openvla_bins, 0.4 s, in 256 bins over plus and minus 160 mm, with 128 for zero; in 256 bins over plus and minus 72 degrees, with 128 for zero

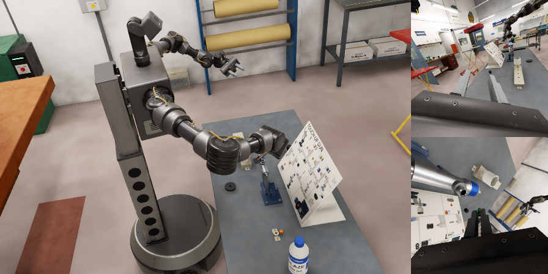R 269 49 1591, 1 9 100, -80 -59 6, 7. L 192 -367 2087, 51 47 -72, -69 72 -2, 41. Base. Camera 1967, -12 -79 -61

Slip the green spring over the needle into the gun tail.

135 161 67 153 124 136 10 128 128 128 128 128 128 94 128 128 128
